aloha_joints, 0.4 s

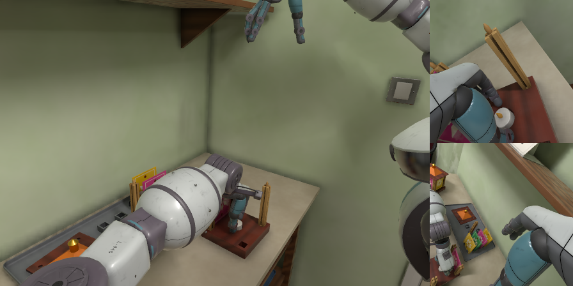R joints 28 123 43 85 134 -85 -12, 598 -418 1398, 0 0 -100, 82 57 0, 119, tips 21 -14 152, 30 130 154, 6 130 155. L joints 121 13 -88 104 77 -56 13, 604 -275 851, 2 -1 -100, -18 98 -1, 30, tips 22 -23 153, 22 -93 155, 8 -54 90. Torso joints 290. Base. Camera 283 417 1411, 48 -80 -37, -85 -53 4
[2.105, 0.232, -1.530, 1.816, 1.338, -0.970, 0.226, 0.25, 0.022, -0.023, 0.153, 0.022, -0.093, 0.155, 0.008, -0.054, 0.090, 0.490, 2.151, 0.749, 1.475, 2.344, -1.488, -0.217, 1.00, 0.021, -0.014, 0.152, 0.030, 0.130, 0.154, 0.006, 0.130, 0.155, 0.290, 0.000, 0.000, 0.000]

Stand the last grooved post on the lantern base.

[2.144, 0.230, -1.485, 1.818, 1.389, -1.013, 0.222, 0.25, 0.022, -0.024, 0.153, 0.022, -0.092, 0.155, 0.009, -0.055, 0.092, 0.491, 2.150, 0.749, 1.475, 2.344, -1.488, -0.216, 1.00, 0.021, -0.014, 0.152, 0.030, 0.130, 0.154, 0.006, 0.130, 0.155, 0.290, 0.000, 0.000, 0.000]
